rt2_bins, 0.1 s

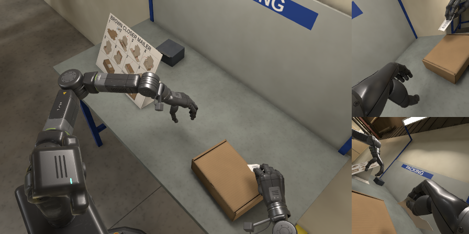R 598 -148 204, 37 70 -62, 28 55 79, 0, tips 15 45 122, 21 53 125, 1 53 125, -12 45 120, -28 51 109. L 534 202 175, 5 -18 -98, -92 37 -11, 51, tips 15 -14 125, 21 -79 125, 4 -79 125, -12 -80 122, -27 -81 110. Base. Camera 120 -357 1107, 33 50 -80, 83 -55 0

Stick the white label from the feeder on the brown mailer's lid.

0 122 138 126 128 128 134 255 128 128 128 128 128 128 128 128 128 128 128 128 128 128 128 133 122 126 134 129 115 120 128 128 128 128 128 128 128 128 128 128 128 128 128 128 128 128 128 128
